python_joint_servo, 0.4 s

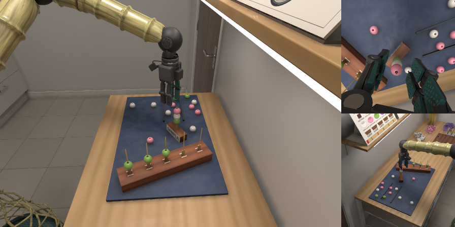R joints 126 0 -72 101 55 -69 19, 538 -714 208, -1 0 -100, 96 -30 -1, 44. Torso joints 609. Base. Camera -141 -918 647, 77 23 -59, 29 -96 0
arm.servo_j([2.197, 0.004, -1.255, 1.759, 0.958, -1.198, 0.331])
arm.gripper.move(0.044)
torso.move(0.609)
base.move(0.000, 0.000, 0.000)

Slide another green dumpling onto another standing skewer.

arm.servo_j([2.145, -0.006, -1.157, 1.610, 0.969, -1.205, 0.268])
arm.gripper.move(0.049)
